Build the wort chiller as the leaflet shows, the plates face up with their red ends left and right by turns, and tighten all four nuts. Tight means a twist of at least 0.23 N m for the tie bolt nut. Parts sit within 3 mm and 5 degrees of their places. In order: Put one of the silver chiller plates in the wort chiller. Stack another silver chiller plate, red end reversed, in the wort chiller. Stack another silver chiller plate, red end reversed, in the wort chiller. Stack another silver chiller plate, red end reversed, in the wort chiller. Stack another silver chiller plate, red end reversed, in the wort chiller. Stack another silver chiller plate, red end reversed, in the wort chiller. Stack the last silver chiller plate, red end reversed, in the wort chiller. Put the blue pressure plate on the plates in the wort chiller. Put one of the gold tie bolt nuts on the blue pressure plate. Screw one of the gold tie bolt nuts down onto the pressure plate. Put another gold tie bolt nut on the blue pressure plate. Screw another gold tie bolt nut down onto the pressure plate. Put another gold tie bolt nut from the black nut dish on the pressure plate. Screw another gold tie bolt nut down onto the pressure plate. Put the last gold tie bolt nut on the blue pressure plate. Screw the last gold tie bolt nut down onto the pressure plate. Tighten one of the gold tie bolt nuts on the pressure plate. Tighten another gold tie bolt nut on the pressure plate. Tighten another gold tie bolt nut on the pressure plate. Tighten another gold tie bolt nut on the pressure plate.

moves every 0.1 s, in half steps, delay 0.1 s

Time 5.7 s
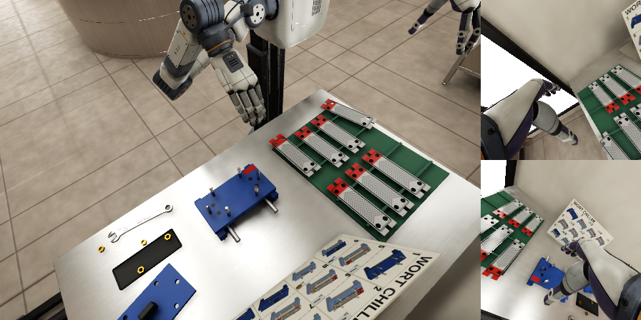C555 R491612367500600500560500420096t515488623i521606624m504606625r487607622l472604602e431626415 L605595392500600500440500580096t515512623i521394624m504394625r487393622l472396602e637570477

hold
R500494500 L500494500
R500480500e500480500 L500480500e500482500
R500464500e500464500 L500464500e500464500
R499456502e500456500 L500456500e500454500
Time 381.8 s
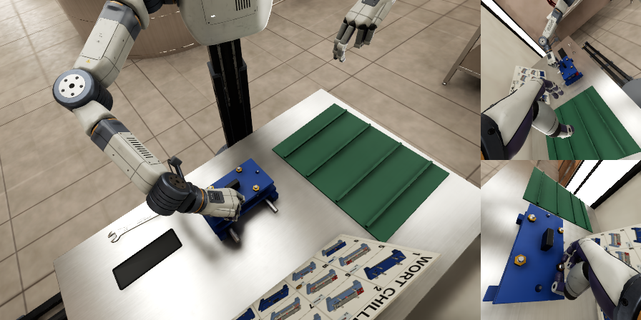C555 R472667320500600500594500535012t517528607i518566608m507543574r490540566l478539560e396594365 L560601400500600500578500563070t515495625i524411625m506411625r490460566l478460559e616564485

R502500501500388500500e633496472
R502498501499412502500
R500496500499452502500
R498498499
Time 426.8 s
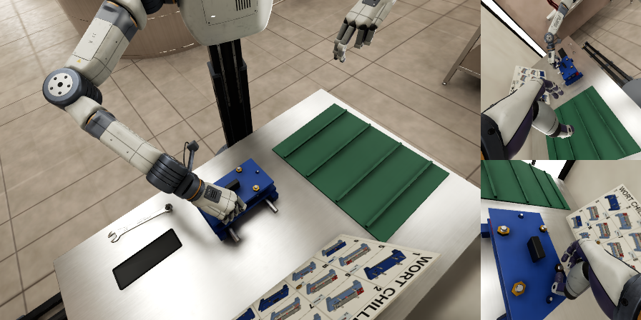C555 R472665320500600500597500477014t517527606i517568608m506543574r490540565l478539558e385596370 L560602400500600500578500563070t515495625i524411625m506411625r490460566l478460559e616564485

R538438531500530500500
R557460546501544503500l501500501e506496496
R566484551501552503500e523536501
R569504552500556500500e539562504
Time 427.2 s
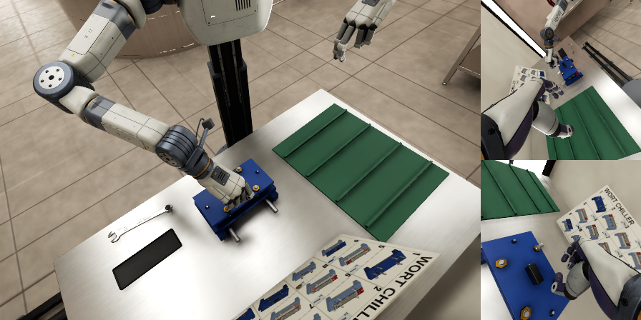C555 R480655326499600501590501456014t517527606i517567608m506543574r490540566l479539559e384591369 L560601400500600500578500563070t515495625i524411625m506411625r490460566l478460559e616564485

R565522546499556497500
R553536538499544497500
R531544523500526500500
R510546508
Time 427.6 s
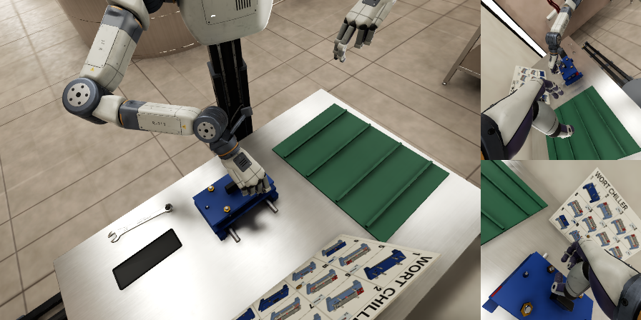C555 R492660335500600500570500429014t517527606i517567608m506543574r490540566l479539559e393603370 L560601400500600500578500563070t515495625i524411625m506411625r490460566l478460559e616564485

R498540499
R498528499
R498514499
hold
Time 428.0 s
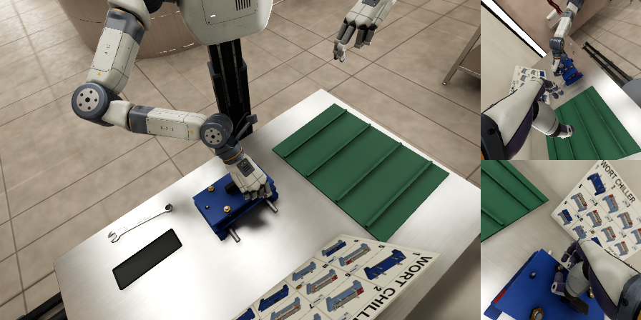C555 R493667335500600501569501427014t517527606i517567608m506543574r490540566l479539559e395607371 L560601400500600500578500563070t515495625i524411625m506411625r490460566l478460559e616564485

R500500500
hold
Rt500503500i500496500
R500504500t500505500i500495500
R500506500i500495500
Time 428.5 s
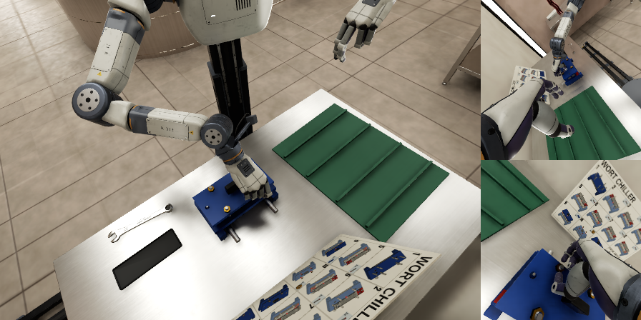C555 R493667335500600500569501427013t517527606i517566608m506543574r490540566l479539559e395608371 L560601400500600500578500563070t515495625i524411625m506411625r490460566l478460559e616564485

Ri500495500
R500502500i500495500
Rt500496500i500497500
Rt501503498i501495497r500501499
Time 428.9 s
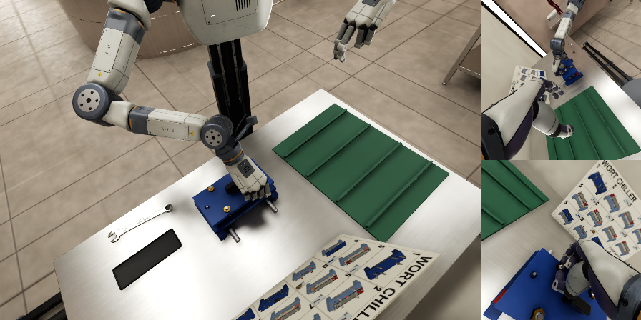C555 R493668335500600500569500427006t517531606i518561609m506543574r490540566l479539559e395608371 L560601400500600500578500563070t515495625i524411625m506411625r490460566l478460559e616564485

R500502500t501511495i502488493m500500497r500500497l500500498
Rt502518491i504483489
Rm500500497r500500497l500500497
Rt502518490i504481488m500500497r500500497
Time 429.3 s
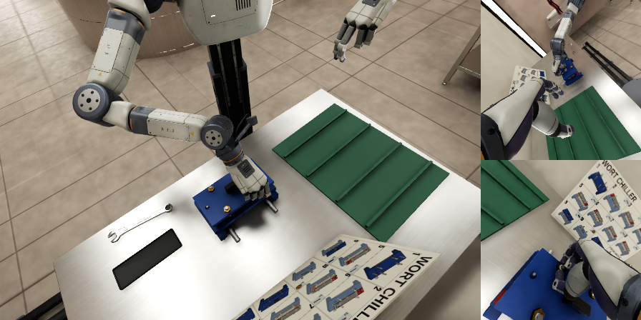C555 R493668335500600500569501427005t518532606i518560608m506543571r490540563l479539557e395608371 L560601400500600500578500563070t515495625i524411625m506411625r490460566l478460559e616564485

Rm500500497r500500497l501501498
R500500500500508500500m500500497r500500497l501501498
R500502500500532500500
R500502500500552500500m500500497r500501497l500500498
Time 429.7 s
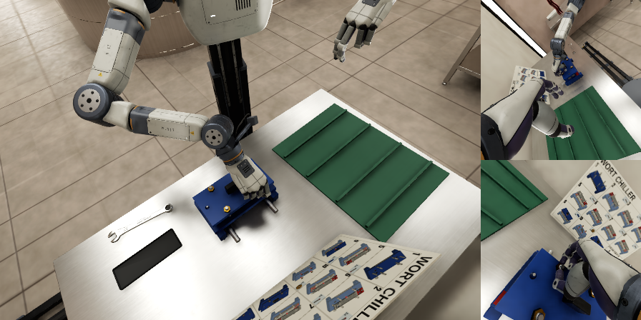C555 R493668335500600501565501424004t517533606i519560608m506543567r491540560l479540554e395608371 L560601400500600500578500563070t515495625i524411625m506411625r490460566l478460559e616564485

R500502500500562500500e534532507
R498502499500556500500m500500497l500500498
R498502499500534500500
R497504497t508518489m500501499r499501499l500501499
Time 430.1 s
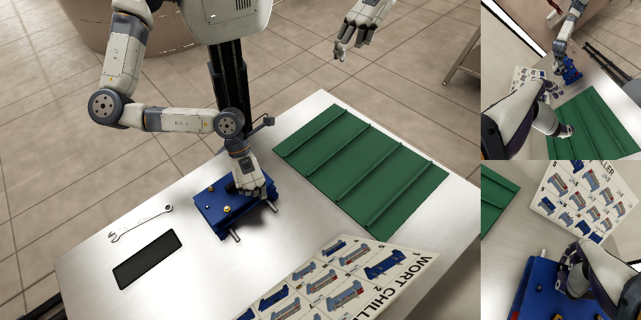C555 R493667336501600500534500406005t512533607i519561609m506543564r491541557l479540552e401614373 L560601400500600500578500563070t515495625i524411625m506411625r490460566l478460559e616564485

hold
R497504497499504502500
Rt509518489m500501499r500502499l500501499
hold
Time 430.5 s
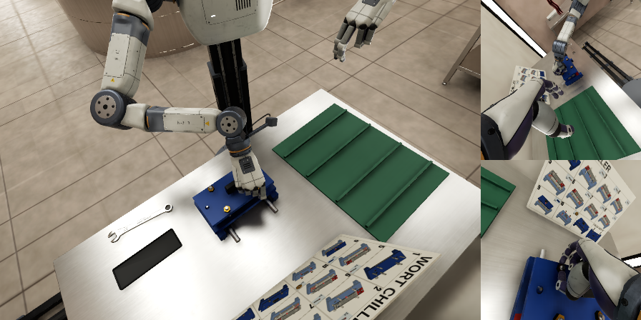C555 R493667336500600500532500405005t512533607i519561609m506544563r490542557l478541552e402615373 L560601400500600500578500563070t515495625i524411625m506411625r490460566l478460559e616564485

R497504497500502500500t509516492i503482489
Rt504507497i501492496r500499500
Rt500499500i501501500m500499501l500499501
Rt500497500i501503500
Rt499495500i500505500
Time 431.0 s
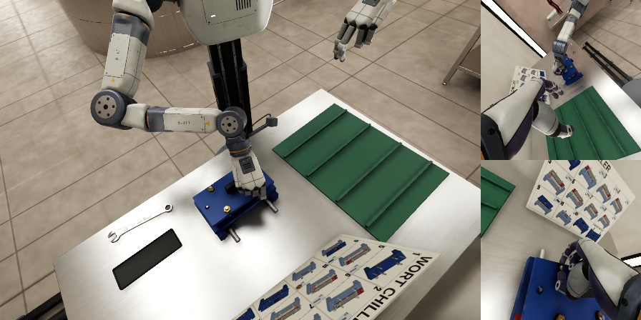C555 R493668336500600500531500405006t512532607i519561609m506544563r490542556l478542551e402615373 L560601400500600500578500563070t515495625i524411625m506411625r490460566l478460559e616564485

R498500499t502493500i499508500m500500504r500499502l501499502
R500500500t504497500i499508500m500500506r500499506l501498503
Ri498505499m500500506r500499505l501498505
Rt503501500i499499499m500500506l500499504
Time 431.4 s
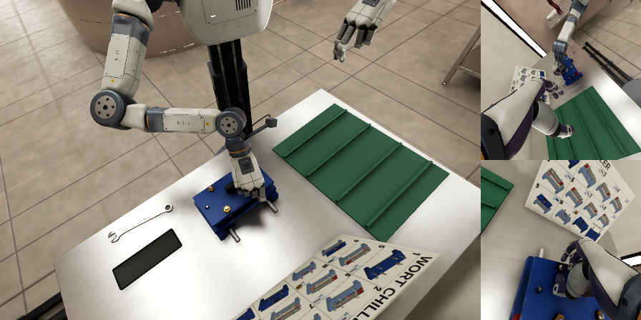C555 R492668335500600500531500405016t514526607i518569609m506544568r490541560l479540554e402615373 L560601400500600500578500563070t515495625i524411625m506411625r490460566l478460559e616564485

Rm500500505r500500502l500500503
R500496500r500500502l500500503
R500476500r500500502
R498450499500498500500r500500502
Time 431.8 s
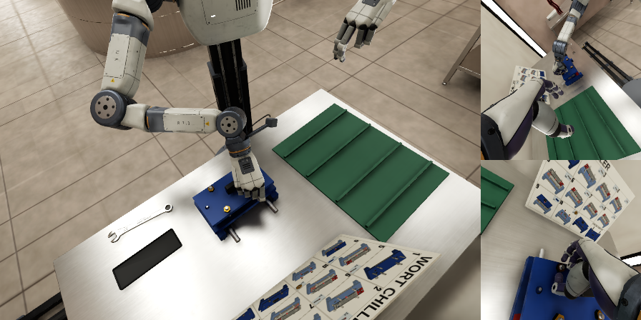C555 R492667336500600500531500405015t516526607i518568608m506544574r490540563l478539559e402615373 L560601400500600500578500563070t515495625i524411625m506411625r490460566l478460559e616564485

R471438499500480500500r500500502
R437440501500458500500r500500502e407440501
R401460501500436500500
R382484506502424501500
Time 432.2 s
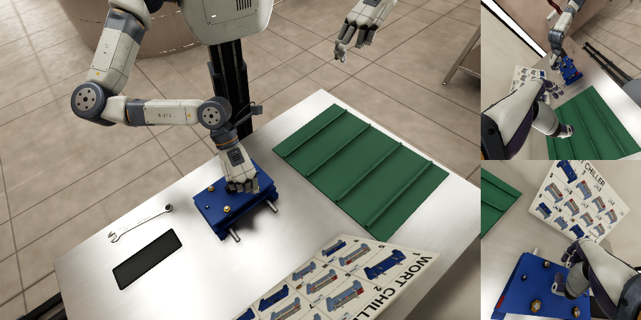C555 R485656336500600500548500413014t517527607i518568608m506544574r490540566l478539559e393608372 L560602400500600500578500563070t515495625i524411625m506411625r490460566l478460559e616564485

R381506505502422501500
R390518502501426498500e405432547
R425534499501448498500e444454530
R463550497501476498500e481488513
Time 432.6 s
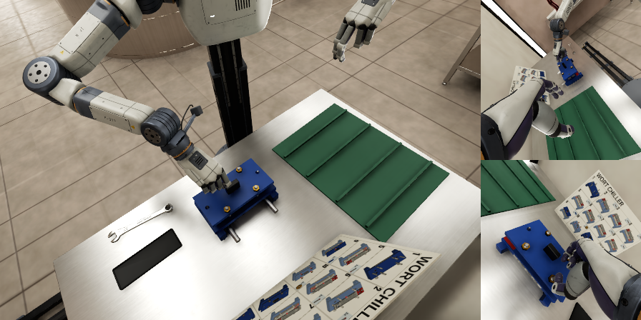C555 R462657337499600500585501448015t517527607i518568608m506544574r490540566l478539559e369594381 L559601400500600500578500563070t515495625i524411625m506411625r490460566l478460559e616564485

R490552499
R497544501
R500526500
hold
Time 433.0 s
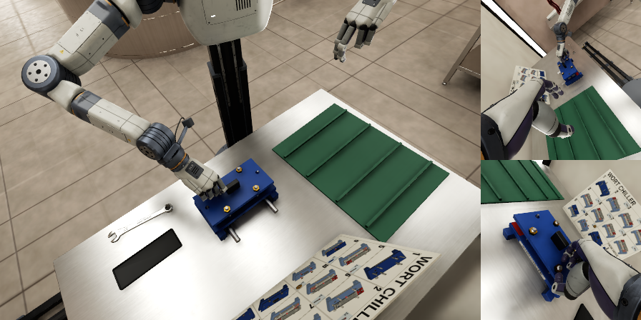C555 R459666337500600501588500453015t517527607i518568608m506544574r490540566l478539559e368593382 L560601400500600500578500563070t515495625i524411625m506411625r490460566l478460559e616564485

hold
hold
R500502500t501502500i500498500
R500506500t501505500i500495500
Ri500495500
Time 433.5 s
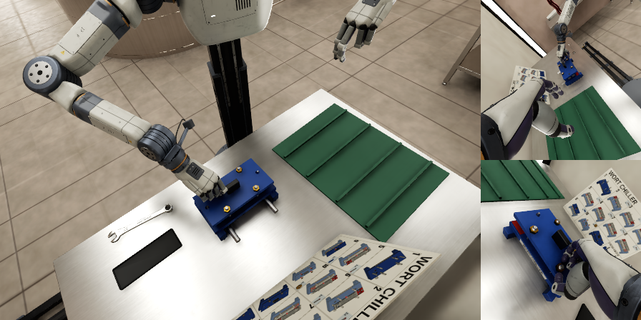C555 R459667337500600501588500453014t517527607i518567608m506544574r490540566l478539559e368594382 L560601400500600500578500563070t515495625i524411625m506411625r490460566l478460559e616564485

Ri500495500
Ri501495500
Rt500502499i501495500
Rt500501498i500497498
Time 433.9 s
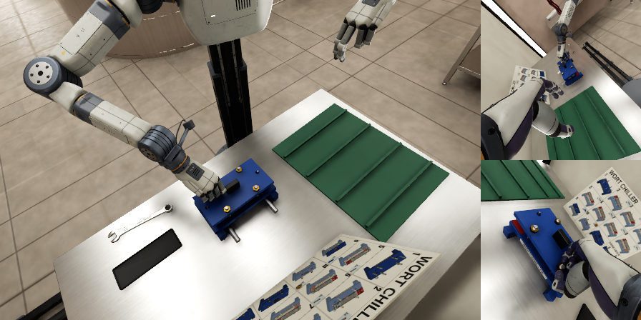C555 R459668337500600501588500453007t518531607i518561608m506544574r490540566l478539559e368594382 L560601400500600500578500563070t515495625i524411625m506411625r490460566l478460559e616564485

Rt501508495i502491495m500500498r500500498l501500498
Rt502515492i503485491m500500497r500500497
Rt502517491i503484489m500500497l501500497
Rt502518491i504481489m500500497r500500497
R499500502500514500500m500500497r500500497l501500497
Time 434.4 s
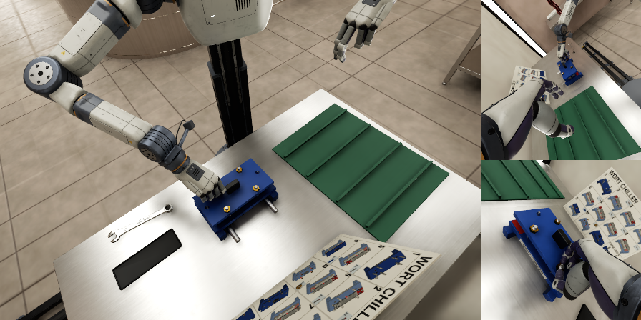C555 R459668336500600501588500453005t518532606i519560608m506544571r490540563l479539557e368594382 L560601400500600500578500563070t515495625i524411625m506411625r490460566l478460559e616564485

R499502502500538500500i503481488m500500497r500500497
R497502501500556500500t503518490m500500497r500500497l500500498
R498502499500564500500m500500497r500500497l500500498
R498502499500554500500
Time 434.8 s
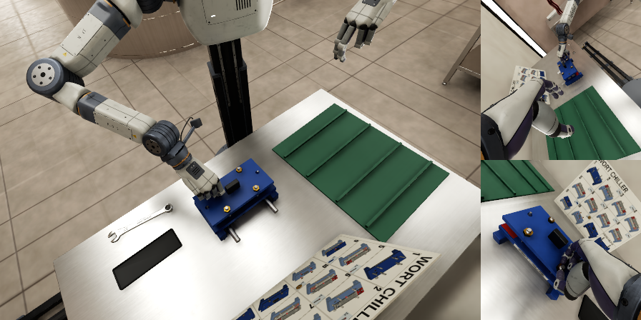C555 R460668337500600501576500435005t515533607i519560609m506544567r491540560l479539554e368597384 L560601400500600500578500563070t515495625i524411625m506411625r490460566l478460559e616564485

Rm500500497r499501498l500501498
R497502497500510500500
Rt508519489m500501498l500501499
Rt509519489r500501499l500501499
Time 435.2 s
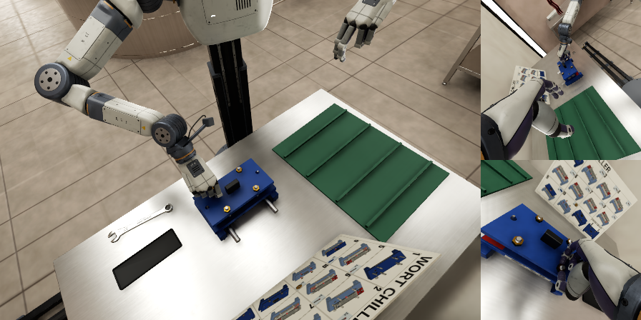C555 R460668337501600500559500420005t513532607i519560609m506544564r490541557l479540552e369601385 L560601400500600500578500563070t515495625i524411625m506411625r490460566l478460559e616564485

Rt507515492i502484490
R497500497499504502500t502505498i500494497
R498498499499506502500t500499500i500501500m500499501r500499501l500499501
R496496499500508500500t500496501i500503500
R500498500500514500500t499494501i500506500
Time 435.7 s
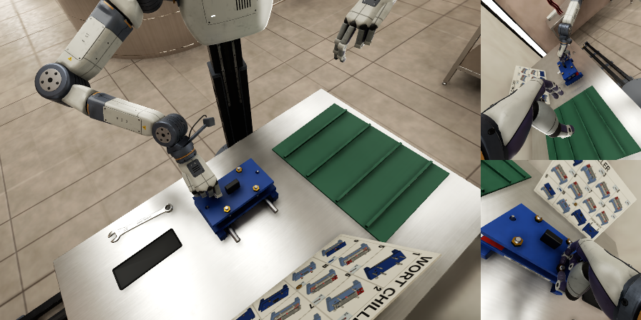C555 R459667337500600500558500418006t513532607i519561609m506545563r490541557l478541551e369601385 L560601400500600500578500563070t515495625i524411625m506411625r490460566l478460559e616564485

R500500500500540500500t502495499i499507499m500499505r500500503l501499502
R502500501500566500500t504498499i499504499m500500506r500499504l501499505e530536493
R502500501500582500500t504500499i499501499m500500506
R502498501500580500500m500500505r500500505
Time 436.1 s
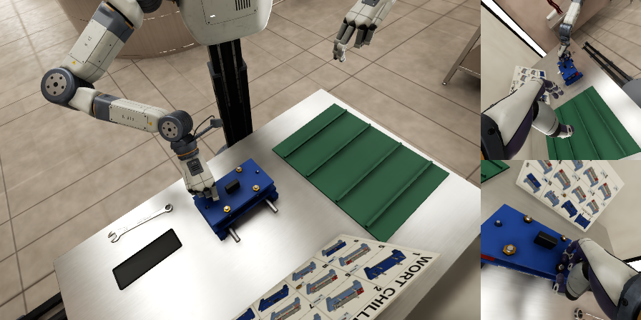C555 R459667337500600501535501406015t514526607i518568608m506543568r490540560l479539554e372605385 L559601400500600500578500563070t515495625i524411625m506411625r490460566l478460559e616564485

R502500501500552500500t501501500i499499500m500500504l500500502
R500500500499520502500t501501500r500501503l500500502
R498500499499504502500r500500502
Rm500500501l500500502
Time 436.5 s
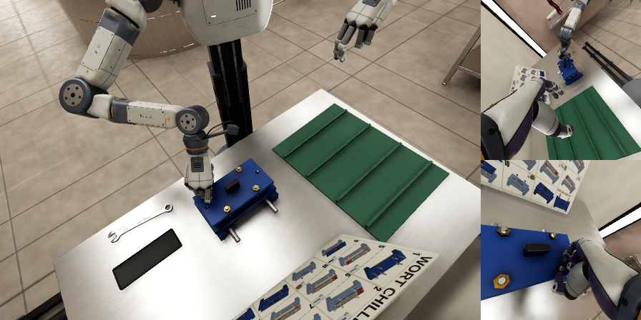C555 R459667337501600500498500400013t517527607i517567608m506543573r490540565l479539558e378611383 L560601400500600500578500563070t515495625i524411625m506411625r490460566l478460559e616564485

Rr500500501
R502502501t501504500i501495500
R502506501
R500506500t500504500i500495500
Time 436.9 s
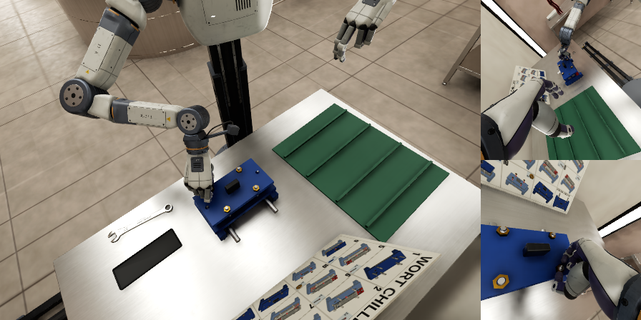C555 R459667337500600500498500400010t518529607i518564608m506543574r490540566l478539560e379612383 L560601400500600500578500563070t515495625i524411625m506411625r490460566l478460559e616564485

Rt500499500i501495500
R498502499t500497500i501495500
Ri501494500
Rt501506497i501494496m500500499r500500499l501500499
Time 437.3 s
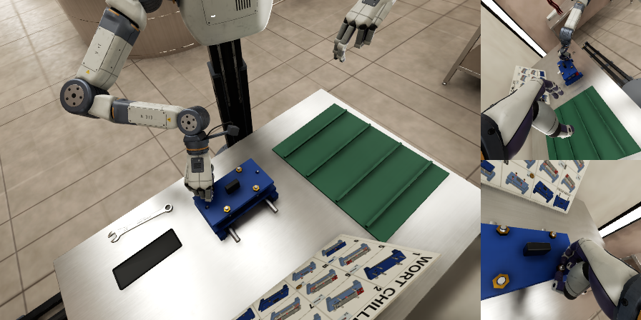C555 R459668337500600500498500400008t518529607i519559608m506543574r490540566l478539560e379612383 L560601400500600500578500563070t515495625i524411625m506411625r490460566l478460559e616564485

Rt501515494i502489492m500500497r500500497l501500497
Rt502520490i503484488
Rt501518491m500500497r500500497l501500497
Rt502519490i504481487m500500497r500500497l501500497
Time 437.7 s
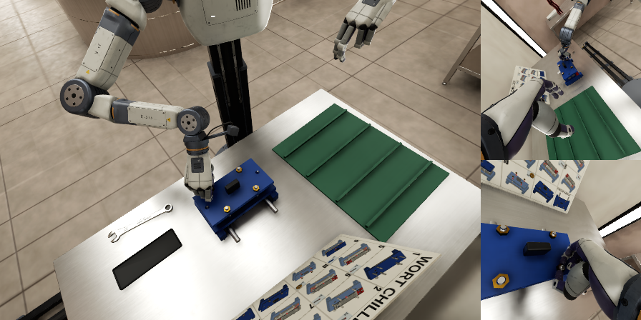C555 R459668337500600500498500400005t518532606i519559608m506543571r490540564l479539557e379612383 L560601400500600500578500563070t515495625i524411625m506411625r490460566l478460559e616564485

R500500500500504500500m500500497r500500497
R500502500500526500500m500500497r500500497l500500498
R500502500500550500500m500500497r500500497l500500498
R498502499500564500500e554532488
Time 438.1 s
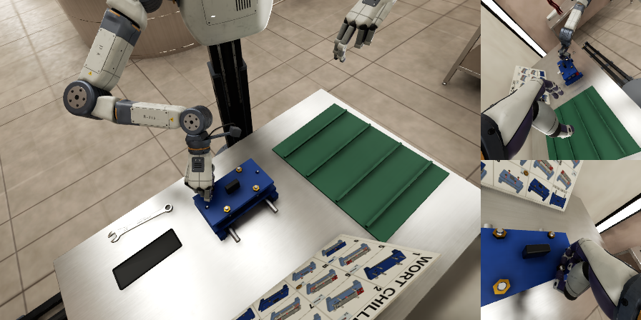C555 R459668337501600500487500401005t516532607i518559609m507543567r491540560l479539554e380613383 L560601400500600500578500563070t515495625i524411625m506411625r490460566l478460559e616564485

R497502501500564500500i504481487m500500497r500501498l500501498
R496502501502544501500
hold
Ri503480487m500501499r499501499l500501499
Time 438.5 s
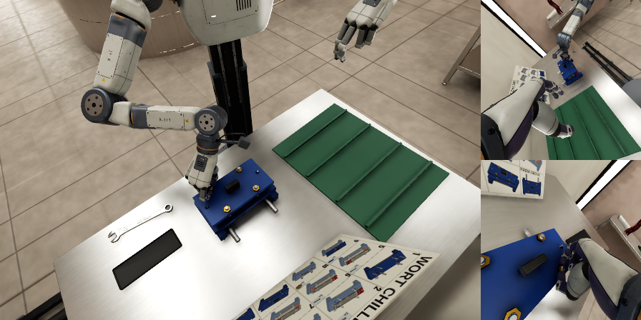C555 R460668337501600500454500411005t512532607i519560609m507543564r491540558l479540552e390619381 L560602400500600500578500563070t515495625i524411625m506411625r490460566l478460559e616564485

hold
R496504501499502502500t509519489m500501499r499501499l500501499
hold
hold
